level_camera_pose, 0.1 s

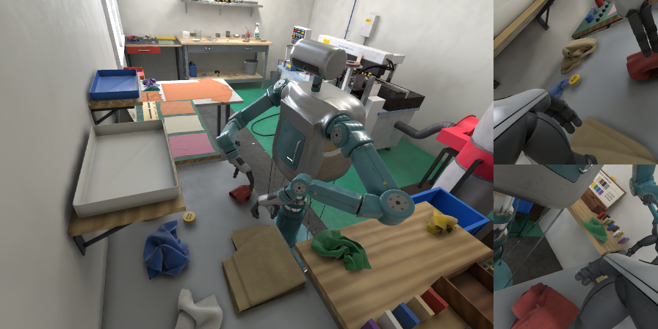R 39 762 888, 4 100 -3, 75 -5 -66, 96, tips 16 -11 123, 21 103 125, 4 106 125. L 128 717 634, 0 100 0, 99 0 -12, 45, tips 15 -17 124, 21 -77 126, 4 -77 125. Base. Camera 860, 4 59 80, 100 -7 0
R510691472504600497575495434096t500500500i500500500m500500500 L532679409500600500599500488045t500500500i500500500m500500500 B500500500

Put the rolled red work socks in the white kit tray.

Rt500498499i500503499m500501500 Lt500501500m500499500
